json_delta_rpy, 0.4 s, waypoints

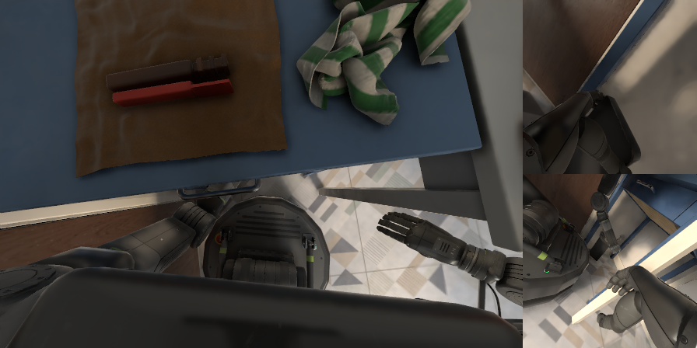R 200 -355 438, 8 19 -98, 38 90 21, 50, tips 15 14 124, 21 79 125, 4 79 125, -13 79 122, -27 82 110. L 414 313 302, 46 85 -25, 88 -48 -2, 96, tips 16 26 116, 21 -117 117, 5 -115 120, -12 -115 117, -29 -110 98. Base. Head 5 55. Camera 302 5 970, 7 5 -100, 7 -100 -5

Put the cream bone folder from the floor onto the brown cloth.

{"right": {"thumb": {"thumb_x": 0.0, "thumb_y": -0.2, "thumb_z": 0.0}, "index": {"index_x": 0.0, "index_y": 0.1, "index_z": 0.0}, "middle": {"middle_x": 0.1, "middle_y": -0.3, "middle_z": -0.1}, "ring": {"ring_x": 0.0, "ring_y": 0.2, "ring_z": 0.0}, "little": {"little_x": 0.1, "little_y": 0.2, "little_z": 0.0}}, "left": {"position": {"x": 0.1, "y": -0.1, "z": 0.3}, "thumb": {"thumb_x": -4.6, "thumb_y": -17.3, "thumb_z": 6.1}, "index": {"index_x": -0.3, "index_y": 21.1, "index_z": 7.0}, "middle": {"middle_x": 0.4, "middle_y": 13.7, "middle_z": 2.1}, "ring": {"ring_x": 1.0, "ring_y": 12.9, "ring_z": 4.0}, "little": {"little_x": 0.0, "little_y": -0.2, "little_z": 0.3}}, "base": {"forward": -4.5, "left": -6.7, "turn_left": 0.0}}
